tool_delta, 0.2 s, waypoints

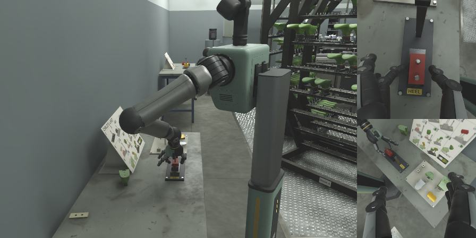R 48 441 1778, -44 78 -44, -71 -1 70, 126, tips 0 -75 145, 23 74 147, 0 74 147, -23 74 147. L -28 706 1395, 1 86 51, 100 1 -4, 50, tips 0 37 149, 23 -87 140, 0 -31 150, -23 -86 141. Base. Camera 773, 0 32 95, 100 1 0

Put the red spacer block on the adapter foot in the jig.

R500500500 L500500500500500500576t500537497i500487491m500458497r500484489 B500500500
